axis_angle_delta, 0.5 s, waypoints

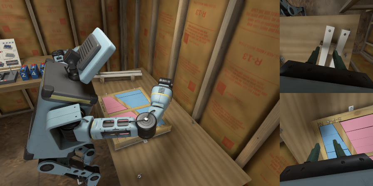R 590 -166 142, 0 0 -100, -100 -1 0, 44. L 323 546 114, 0 0 -100, 24 97 0, 44. Base. Camera 134 -809 843, 34 73 -59, 92 -40 4

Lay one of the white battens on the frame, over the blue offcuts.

right position: 0.0 0.0 0.0
left position: -0.1 -0.2 -4.5
base: 0.0 0.0 0.0
